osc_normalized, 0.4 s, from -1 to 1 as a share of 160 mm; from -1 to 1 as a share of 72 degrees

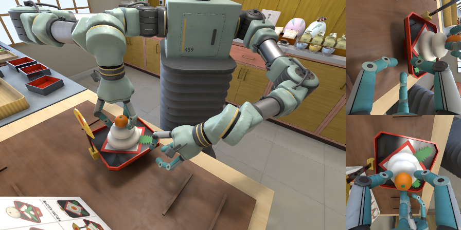R 411 -290 165, 1 0 -100, -31 95 0, 53, tips 0 -35 146, 30 18 147, -30 17 147. L 484 -177 97, -26 -67 -69, -23 -65 72, 34, tips 0 26 145, 20 -12 144, -21 -13 144. Base. Camera 816 -183 515, -77 10 -63, 8 100 5

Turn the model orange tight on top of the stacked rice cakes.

[0.000, 0.000, 0.000, 0.000, 0.000, 0.000, 0.25, 0.000, 0.000, 0.000, 0.000, 0.000, 0.000, 0.000, 0.000, 0.000, 0.025, -0.027, -0.073, -0.225, 0.083, -0.014, 0.36, 0.000, 0.042, 0.016, 0.052, -0.029, 0.023, -0.045, -0.022, 0.023, 0.000, 0.000, 0.000]
